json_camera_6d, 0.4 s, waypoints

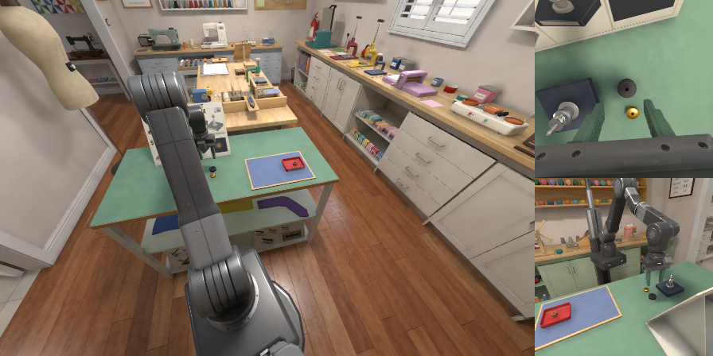R -306 -109 913, 0 70 72, 99 -7 7, 54. Base. Camera 675, 0 -70 -72
{"arm": {"position": [-0.306, -0.109, 0.913], "rotation": [-0.102, -0.712, 0.694, 0.995, -0.071, 0.073], "gripper": 0.054}, "base": [0.000, 0.000, 0.000]}

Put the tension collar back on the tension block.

{"arm": {"position": [-0.300, -0.054, 0.973], "rotation": [-0.104, -0.714, 0.693, 0.995, -0.074, 0.072], "gripper": 0.054}, "base": [0.000, 0.000, 0.000]}
